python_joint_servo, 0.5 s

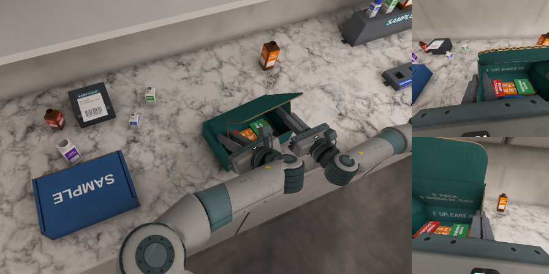R joints 64 45 -77 133 -8 -93 85, 681 -222 111, 98 -12 -18, -13 -99 -4, 2. L joints 104 18 -103 116 43 -85 106, 692 -2 133, 82 -4 -57, -2 -100 5, 16. Torso joints 648. Base. Camera 385 333 872, 39 -33 -86, -57 -82 5
right.servo_j([1.108, 0.788, -1.347, 2.327, -0.139, -1.627, 1.484])
right.gripper.move(0.002)
left.servo_j([1.810, 0.313, -1.790, 2.026, 0.747, -1.480, 1.842])
left.gripper.move(0.016)
torso.move(0.648)
base.move(0.000, 0.000, 0.000)

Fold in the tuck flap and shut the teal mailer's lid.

right.servo_j([1.105, 0.788, -1.347, 2.327, -0.146, -1.623, 1.489])
right.gripper.move(0.000)
left.servo_j([1.884, 0.342, -1.765, 2.164, 0.817, -1.547, 1.861])
